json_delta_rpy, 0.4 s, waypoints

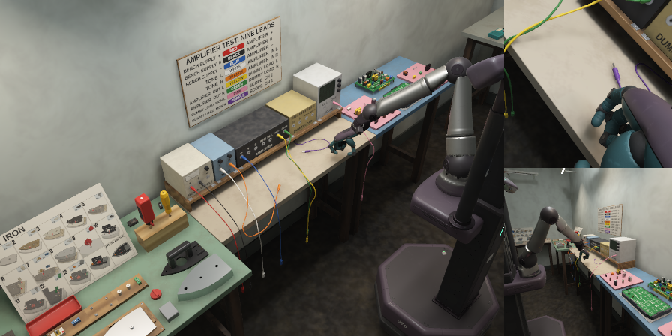R 497 152 838, -16 11 -98, 89 45 -10, 26, tips 16 19 107, 16 75 108, 6 43 74, -10 40 66, -22 39 59. Base. Camera -464 1393 2113, 60 -46 -65, -65 -76 -6

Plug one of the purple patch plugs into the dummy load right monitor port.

{"arm": {"position": {"x": 25.6, "y": 27.1, "z": -4.6}, "rotation": {"roll": 5.9, "pitch": -2.3, "yaw": 13.3}, "grip": 0.28, "thumb": {"thumb_x": -0.7, "thumb_y": -1.1, "thumb_z": -0.9}, "index": {"index_x": -0.5, "index_y": 1.1, "index_z": -0.5}, "middle": {"middle_x": 0.0, "middle_y": 0.0, "middle_z": 0.2}, "ring": {"ring_x": 0.0, "ring_y": 0.2, "ring_z": 0.3}, "little": {"little_x": 0.1, "little_y": 0.0, "little_z": 0.5}}, "base": {"forward": 0.1, "left": -0.3, "turn_left": 0.0}}
